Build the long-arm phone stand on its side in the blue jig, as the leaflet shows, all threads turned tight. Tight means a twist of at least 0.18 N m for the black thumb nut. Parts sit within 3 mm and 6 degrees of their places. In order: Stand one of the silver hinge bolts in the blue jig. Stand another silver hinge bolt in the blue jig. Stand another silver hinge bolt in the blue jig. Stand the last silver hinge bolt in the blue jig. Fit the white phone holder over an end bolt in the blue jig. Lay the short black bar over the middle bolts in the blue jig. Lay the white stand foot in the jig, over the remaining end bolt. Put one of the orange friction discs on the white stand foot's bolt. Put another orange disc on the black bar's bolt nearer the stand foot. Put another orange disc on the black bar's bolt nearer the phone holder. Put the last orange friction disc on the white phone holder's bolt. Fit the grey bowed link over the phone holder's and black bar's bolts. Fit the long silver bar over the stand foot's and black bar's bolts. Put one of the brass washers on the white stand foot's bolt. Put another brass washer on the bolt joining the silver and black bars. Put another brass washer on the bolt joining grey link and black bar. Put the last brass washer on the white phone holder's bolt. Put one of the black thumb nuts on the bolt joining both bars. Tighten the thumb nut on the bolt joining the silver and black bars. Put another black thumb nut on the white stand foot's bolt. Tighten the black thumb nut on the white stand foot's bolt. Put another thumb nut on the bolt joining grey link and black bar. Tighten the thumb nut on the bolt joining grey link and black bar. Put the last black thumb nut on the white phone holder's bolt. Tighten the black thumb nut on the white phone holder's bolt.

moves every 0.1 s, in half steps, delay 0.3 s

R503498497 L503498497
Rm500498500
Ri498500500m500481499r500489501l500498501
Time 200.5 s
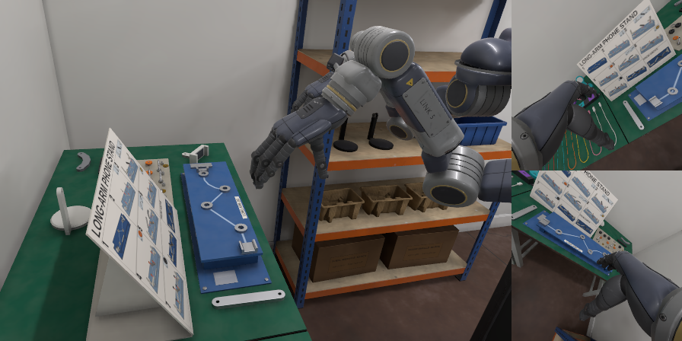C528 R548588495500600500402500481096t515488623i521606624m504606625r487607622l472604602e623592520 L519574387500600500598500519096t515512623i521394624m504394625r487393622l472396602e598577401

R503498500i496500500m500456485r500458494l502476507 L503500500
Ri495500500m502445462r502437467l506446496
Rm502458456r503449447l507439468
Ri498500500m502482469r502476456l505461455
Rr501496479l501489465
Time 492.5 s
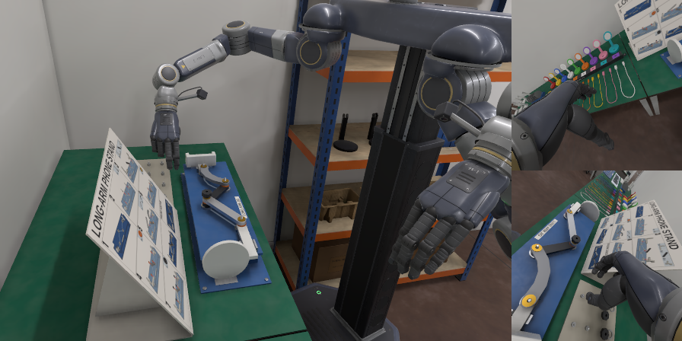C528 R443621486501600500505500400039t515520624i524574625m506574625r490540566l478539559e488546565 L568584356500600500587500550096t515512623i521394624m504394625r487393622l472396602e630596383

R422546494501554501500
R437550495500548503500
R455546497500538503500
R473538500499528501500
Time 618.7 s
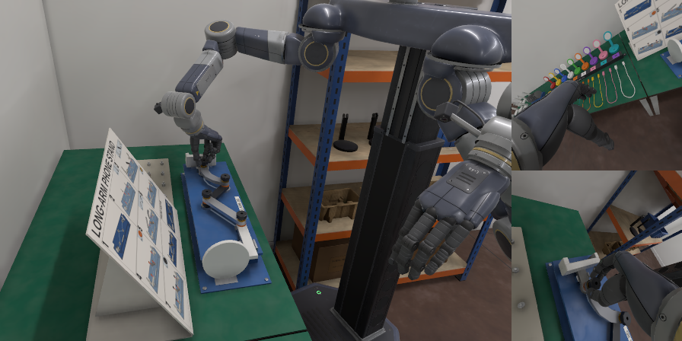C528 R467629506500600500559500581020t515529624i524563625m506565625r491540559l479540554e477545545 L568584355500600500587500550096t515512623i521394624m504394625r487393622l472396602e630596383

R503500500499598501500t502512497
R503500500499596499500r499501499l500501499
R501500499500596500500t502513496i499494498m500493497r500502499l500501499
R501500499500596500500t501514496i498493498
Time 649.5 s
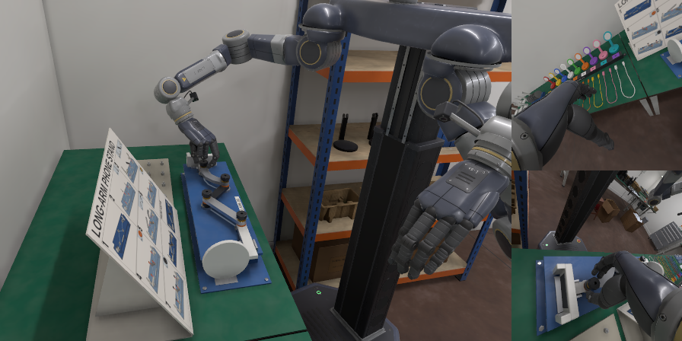C528 R467630506500600500598500479034t515522625i524571625m507572625r490541564l478539558e486552562 L567584356500600500587500550096t515512623i521394624m504394625r487393622l472396602e630596383

R501498501500392500500t500506500i500497501m500495500
R503500503500394500500i500496500
R501498501500422500500t500505500i500494500m500495500
R501498501500466500500i500494500m500495500
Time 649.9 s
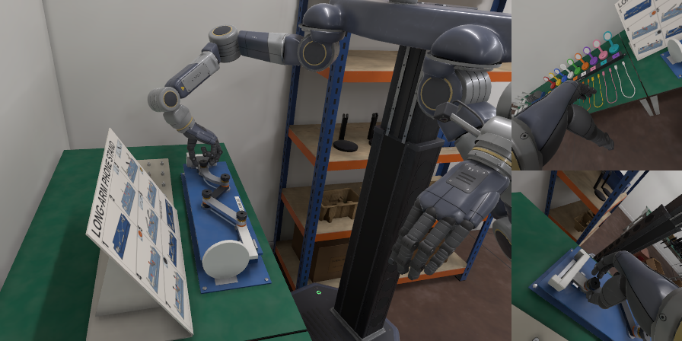C528 R467630506500600499582500558032t515524625i524571626m507570625r491540566l479539559e478547548 L568584355500600500587500550096t515512623i521394624m504394625r487393622l472396602e630596383

Rt499500500i500495500m500495500
Ri500494500m500500499
Rt500505499i499498499m500498499
Rt501513497i499496499m499496498r500500498l500501499
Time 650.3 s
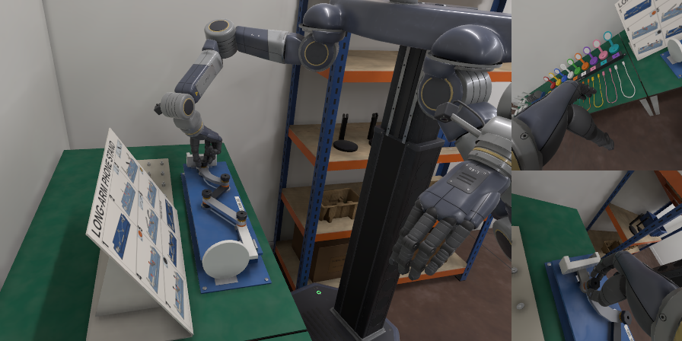C528 R467629506500600500556500583023t515527625i524564626m507565626r491540566l479539559e477544545 L568584355500600500587500550096t515512623i521394624m504394625r487393622l472396602e630596383

R500500500500510500500t501516496i499496498m499494498r500500497l500500497
R501500501500548500500t501512497
R504500501500586500500t501512497i499494498m500494498r500500497l501500497
R501500501500600500500r500500497
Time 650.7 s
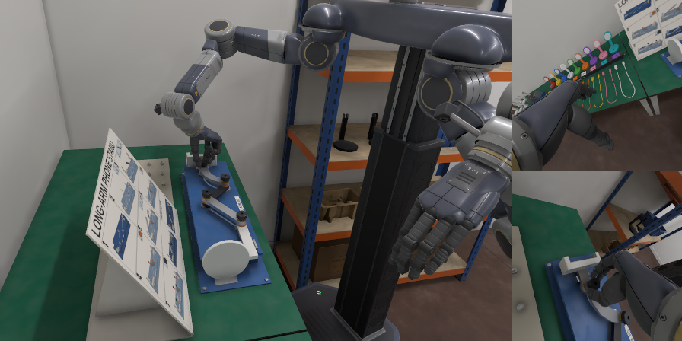C528 R467629506500600500559500581021t515528625i524563626m506565625r491540565l479539558e477544545 L568584355500600500587500550096t515512623i521394624m504394625r487393622l472396602e630596383

R501500501500602500500l501501498
R503500500500602500500r499500497l500500498
R503500500500602500500t502514496i499493498m500493498l500500498e542526564
R503500500499602501500r500500497l500500498
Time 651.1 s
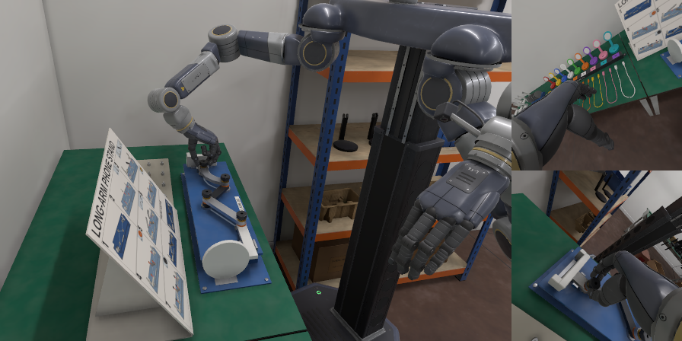C528 R467630506500600500598500522020t515529624i524563625m506565625r491540561l479540555e481549553 L567584356500600500587500550096t515512623i521394624m504394625r487393622l472396602e630596383

R503500500499602501500t502512497i499494499m500494498l500501498
R503500500500602500500r500501498
R501500499500592500500t501508498i499496499m500496499
R500500500500548500500t500503499i500499499m500499499r500500501l500500501
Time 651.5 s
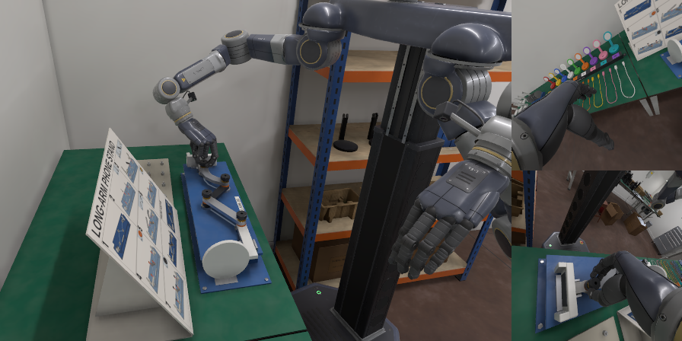C528 R467630506500600500589500455020t515529624i524563625m506565625r490540559l479540553e489553565 L567584356500600500587500550096t515512623i521394624m504394625r487393622l472396602e630596384

R500500500500498500500t500499500i500501500m500501500l500499501
R500500500500448500500t500498500i500503500m500502500
R500500500500410500500t500497500i500504500m500503500
R501500501500396500500t500496500i500505500m500505500
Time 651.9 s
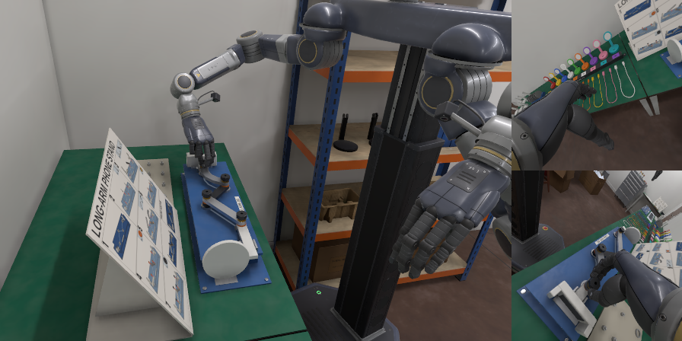C528 R467630506500600500559500419022t514527624i525564625m507565625r490540558l478540552e499554576 L568584356500600500587500550096t515512623i521394624m504394625r487393622l472396602e630596383

R503498503500396500500t500496500i500506500m500505500r500500503l501499502
R503498503501396501500i499504500m500503500r500500504l501499505
R501498501501396501500t500499500r500499503
R501498501500398500500r500500502l500500503
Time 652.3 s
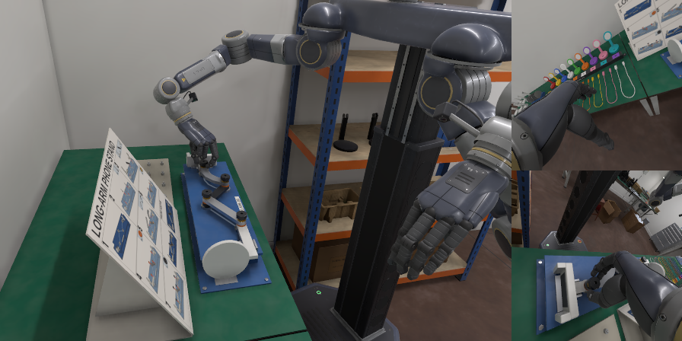C528 R467630506500600499598500479032t515523625i524569626m507570625r491540559l479539553e486552561 L567584355500600500587500550096t515512623i521394624m504394625r487393622l472396602e630596383

R501498501500398500500r500500502
R501500501500398500500l500500501
R501500501500398500500r500500502l500500502
R501498501500398500500
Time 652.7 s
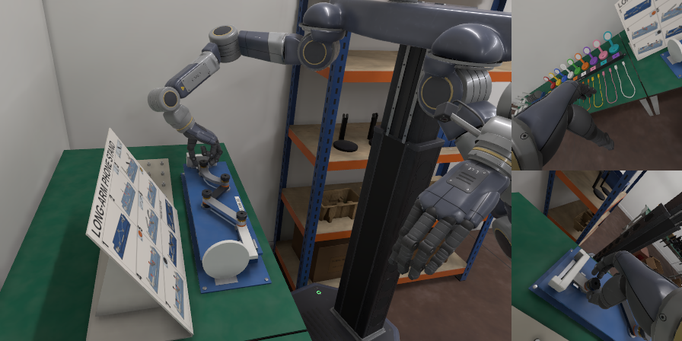C528 R467630506500600500583500556034t515522625i524572626m507571625r491540563l479539558e479547548 L568584355500600500587500550096t515512623i521394624m504394625r487393622l472396602e630596384

R500498500500398500500t500506500i500495500m500495500r499501502e495474485
R501500499500398500500
R503500500500408500500i500494500m500495500
R501498501500446500500t500500499i500494500m500495500
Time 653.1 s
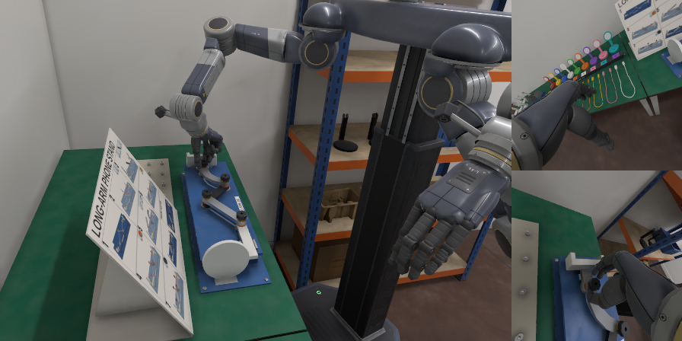C528 R467630506500600500518500598032t515523625i524571626m507570625r490540565l479539559e476541543 L568584355500600500587500550096t515512623i521394624m504394625r487393622l472396602e630596383

R502498504500484500500t500499500i500494500m500495500
Ri500494500m500499500
Rt500506499i500498499m500499499
R501500499500510500500t501514497i499497498m499497498r500500497l500501498
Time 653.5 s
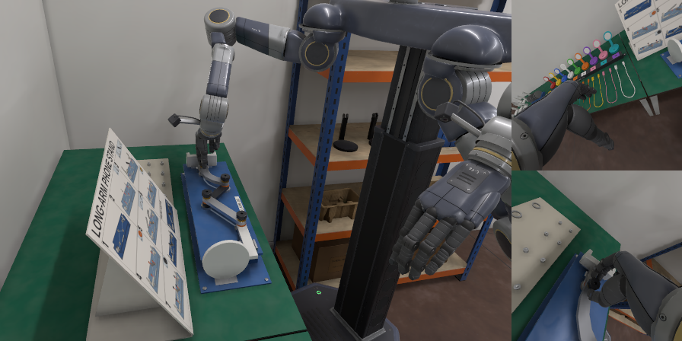C528 R467630506500600500474500597024t515525624i524564626m507564626r490540566l479539560e477536543 L568584355500600500587500550096t515512623i521394624m504394625r487393622l472396602e630596383

R503500500500542500500t501517496i499496498m499494498l501500497
R501500501500572500500t501512497m500495498r500500497l501501497
R500500503500586500500i499494498m500494498r500500497l501501497
R503500503500588500500t503511497r500500497
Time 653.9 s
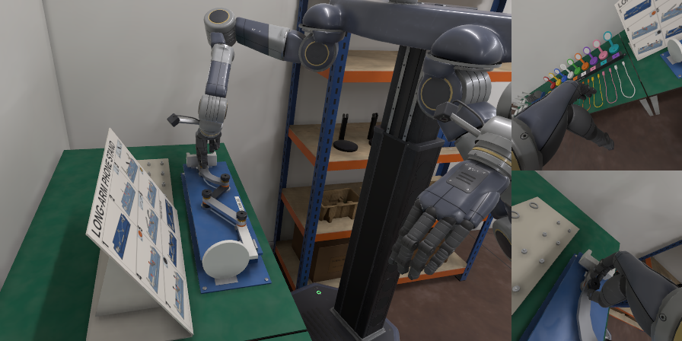C528 R467630506500600500488500599021t514528624i524563625m506564625r490540564l479539558e476538542 L568584355500600500587500550096t515512623i521394624m504394625r487393622l472396602e630596383

R503498503500588500500t503512497i499493498m500493497r500500497l500500498
R501498501500580500500r500501497l500500498
R501500501500546500500t504513497l500500498
Rt504514497r500501497l500501498
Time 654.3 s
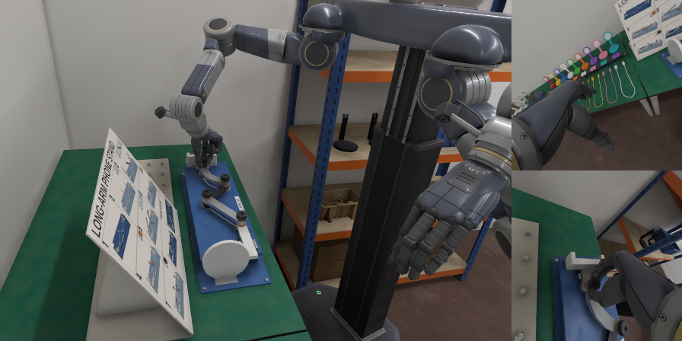C528 R467630506500600500553500585020t514528624i524563625m506564625r490540561l479540555e477544544 L567584355500600500587500550096t515512623i521394624m504394625r487393622l472396602e630596383

Rt505515496m499493497l500501498
Rt505516495i498493498m499492497r500501498
R501498501500510500500l500501499
R501498501500544500500r500501499l500501499e508518518
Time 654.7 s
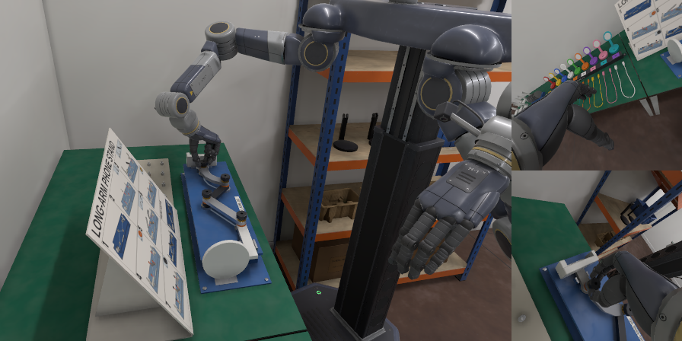C528 R467630506500600500569500572020t513528624i524562625m506564625r490541557l478541552e477546546 L568584356500600500587500550096t515512623i521394624m504394625r487393622l472396602e630596383

R504498501500576500500r500501499
R504498501499590501500
R503498500499594501500
R503498500500594500500
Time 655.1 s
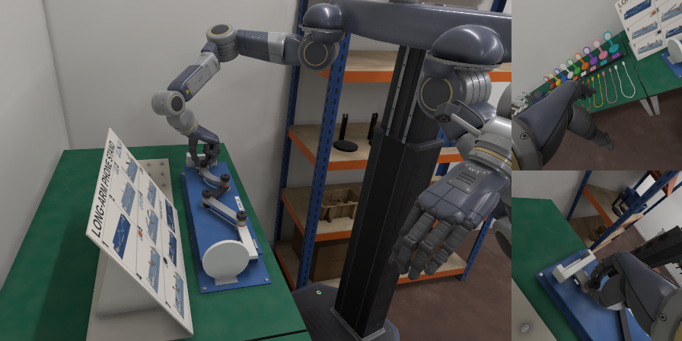C528 R467630506500600500583500555020t514528624i524563625m506564625r490542556l478542551e478547547 L568584355500600500587500550096t515512623i521394624m504394625r487393622l472396602e630596383

R503498500500592500500t506516496i499492498
R501498499500592500500
R501498499499594501500t509516496
R501498499499594501500
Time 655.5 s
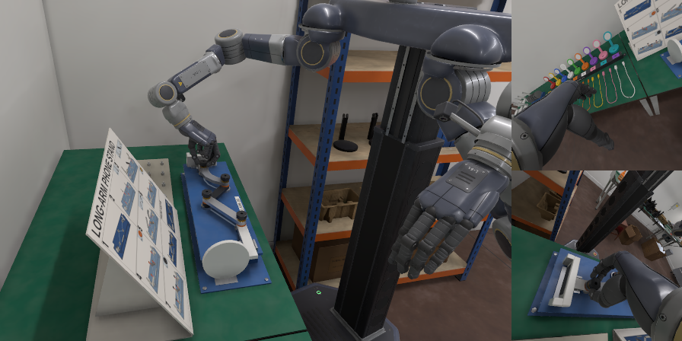C528 R467630506500600500599500487020t512528624i524562625m506564625r490543556l478542551e484552558 L568584356500600500587500550096t515512623i521394624m504394625r487393622l472396602e630596383

R501498499500584500500
R501498499500550500500
Rt511517495i497493497
hold
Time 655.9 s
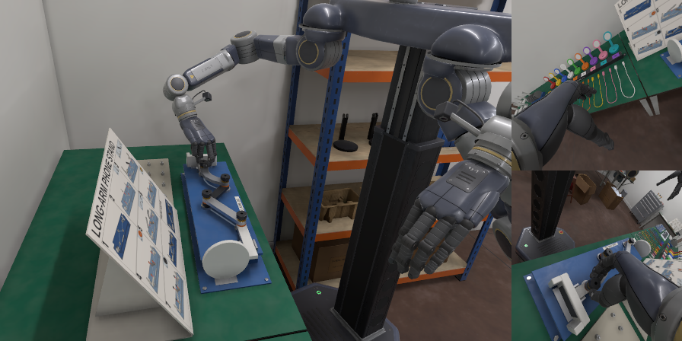C528 R468630506500600500562500422020t511529624i525561625m506565625r490543556l478542551e499554575 L568584356500600500587500550096t515512623i521394624m504394625r487393622l472396602e630596383

hold
R499498499499540501500t512517496m500490497
R499498499500572500500e555498541
R504498501500552500500t511517495i498490497m500493497
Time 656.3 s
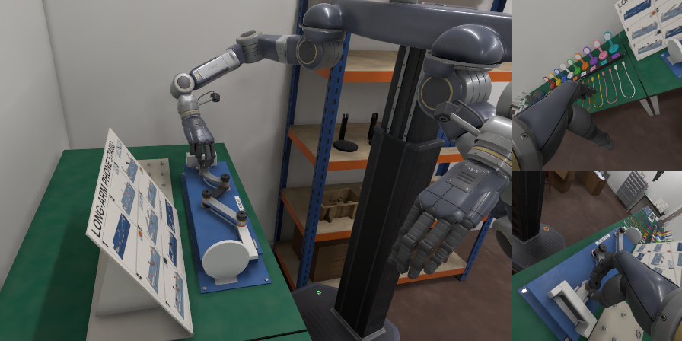C528 R468630506500600500556500417020t511528624i524562625m506565625r490543556l478542551e500554577 L567584356500600500587500550096t515512623i521394624m504394625r487393622l472396602e630596383

hold
R500500500500504500500
hold
Rt506513497i498494499m499494498
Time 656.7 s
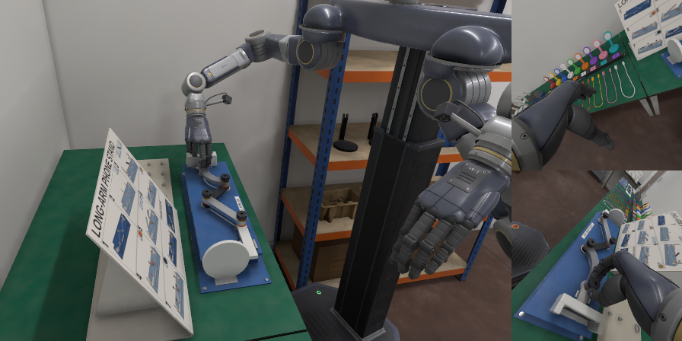C528 R468630506500600500525500403020t515528624i524562625m507564625r490543556l478542551e508553582 L568584356500600500587500550096t515512623i521394624m504394625r487393622l472396602e630596383

Rt502505499i499498499m500498499
Rt500499500i500501500m500501500
Rt501498500i500502500m500502500
Rt501497500i500503500m500503500
Rt501496500i500504500m500504500
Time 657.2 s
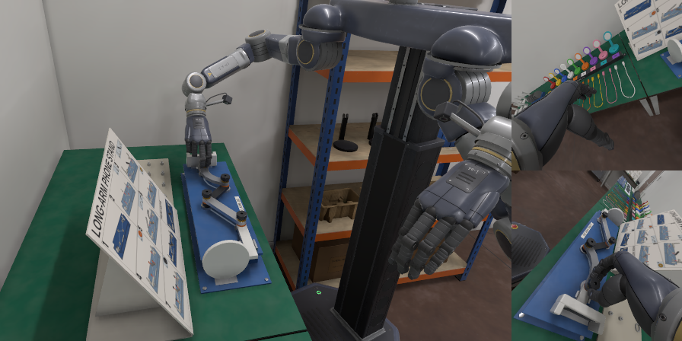C528 R468630506500600500524500403021t514527624i524563625m507564625r490543556l478542551e508553582 L568584356500600500587500550096t515512623i521394624m504394625r487393622l472396602e630596383

Rt501495500i500508500m500506500r500500503l501498503
Rt500497500m500505500r500499504l500499503
Rr500498507l501498506
Rr500499504l500499504
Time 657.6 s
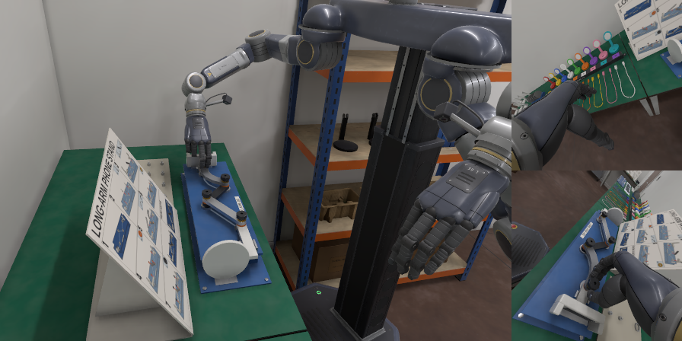C528 R467630506500600500524500403028t515524625i524566625m507567625r490543556l478542551e508553582 L567584355500600500587500550096t515512623i521394624m504394625r487393622l472396602e630596383

Rr500501503
Rr500500502l500500502
hold
hold
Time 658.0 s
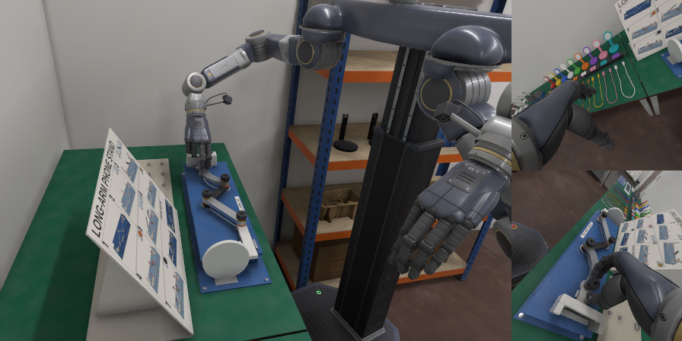C528 R467630506500600500524500403037t515521625i524573625m507572625r490541562l478540556e508553582 L568584356500600500587500550096t515512623i521394624m504394625r487393622l472396602e630596383

R501480501r500500502l501500501
R501458501r500500502
R503438500r500499501
R503422500r500499501l500500501
R503410500
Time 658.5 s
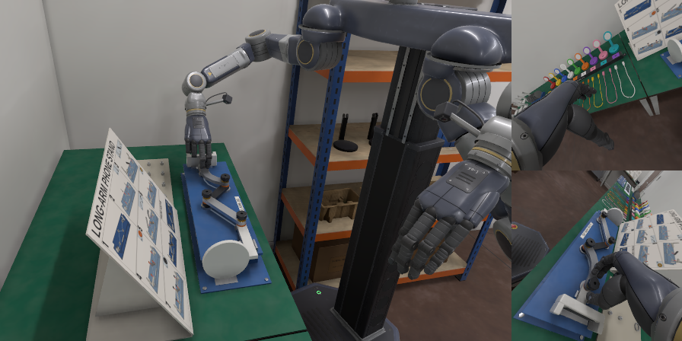C528 R467627506500600500524500403037t515521625i524573625m507572625r490541565l479540559e508551583 L567584356500600500587500550096t515512623i521394624m504394625r487393622l472396602e630596383

R501408501
R501416501
R501432501e506470500
R503462500e501486499
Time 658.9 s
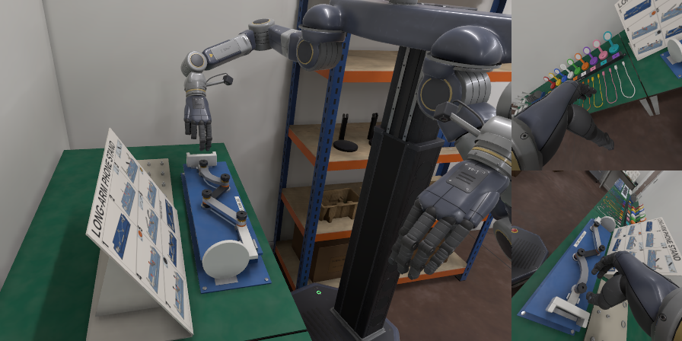C528 R467609506500600500524500403037t515521625i524573625m507572625r490540566l479539560e510540584 L568584356500600500587500550096t515512623i521394624m504394625r487393622l472396602e630596383

Re499496499
R500498500
hold
hold
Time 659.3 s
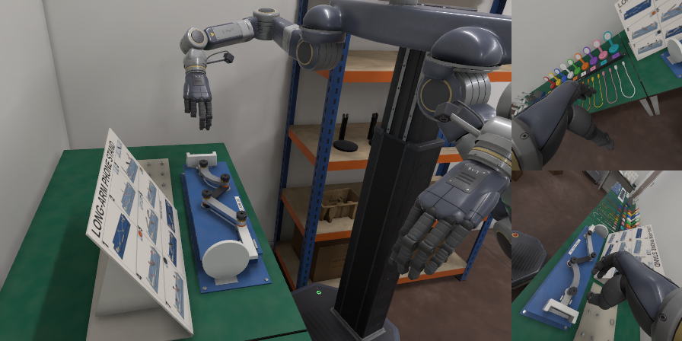C528 R467597506500600500524500403037t515521625i524573625m507572625r490540566l479539560e511536584 L568584356500600500587500550096t515512623i521394624m504394625r487393622l472396602e630596382

hold
hold
hold
hold
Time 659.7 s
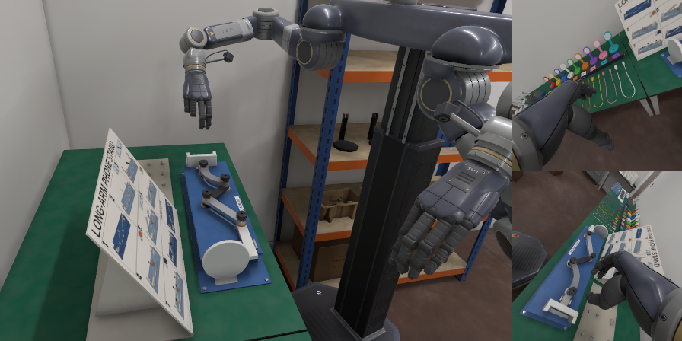C528 R467597506500600500524500403037t515521625i524573625m507572625r490540566l479540560e511536584 L568584356500600500587500550096t515512623i521394624m504394625r487393622l472396602e630596383

hold
hold
hold
hold
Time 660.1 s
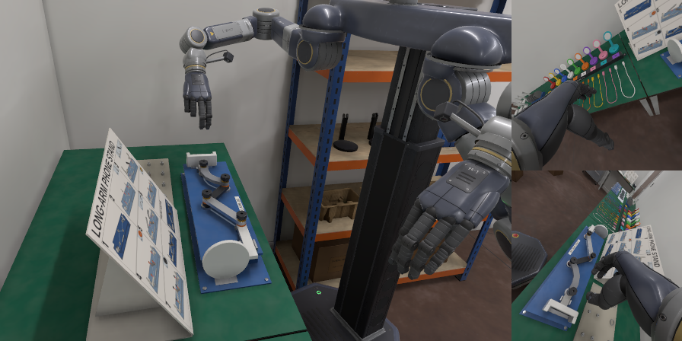C528 R467597506500600500524500403037t515521625i524573625m507572625r490540566l479540560e511536584 L568584356500600500587500550096t515512623i521394624m504394625r487393622l472396602e630596383

hold
hold
hold
hold
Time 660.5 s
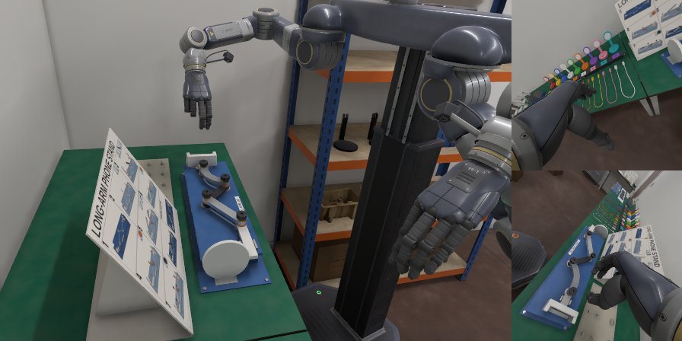C528 R467597506500600500524500403037t515521625i524573625m507572625r490540566l479540560e511536584 L568584356500600500587500550096t515512623i521394624m504394625r487393622l472396602e630596383

done
